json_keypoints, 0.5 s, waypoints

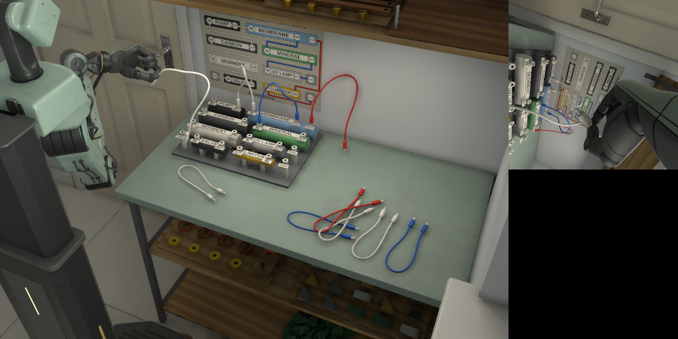R 545 51 361, 24 -91 -34, 96 26 -2, 0, tips 23 47 130, 25 63 130, 8 54 75, -14 52 67. Base. Camera -678 -902 1249, 67 35 -65, 43 -90 -4
{"arm": {"points": [516.6, 159.6, 402.0, 535.8, 48.1, 360.9, 555.1, 53.4, 360.4], "thumb": [22.8, 46.6, 130.0], "index": [25.2, 63.2, 129.7], "middle": [7.9, 54.3, 75.3], "ring": [-14.3, 51.8, 67.0]}, "base": [0.0, 0.0, 0.000]}

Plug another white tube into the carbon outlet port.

{"arm": {"points": [552.8, 45.8, 386.3, 545.8, -68.5, 348.8, 566.3, -67.9, 348.6], "thumb": [26.5, 71.0, 113.4], "index": [29.6, 42.9, 115.6], "middle": [8.4, 53.9, 74.8], "ring": [-14.3, 51.7, 67.1]}}
